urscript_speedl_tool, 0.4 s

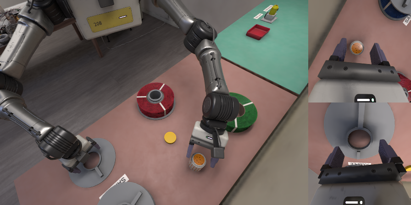R -314 571 147, 0 100 0, 53 0 85, 94. L 112 492 122, -24 80 -55, -91 0 40, 64. Base. Camera 632, -6 82 57, 100 8 0

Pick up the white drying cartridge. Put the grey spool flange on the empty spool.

speedl(in_tool([0.000, 0.001, 0.000, 0.00, 0.00, -2.08]), a=5) # right
rq_move(0) # right
speedl(in_tool([0.000, 0.000, 0.000, 0.00, 0.00, 0.00]), a=5) # left
rq_move(81) # left
set_base([0.000, 0.000, 0.000])
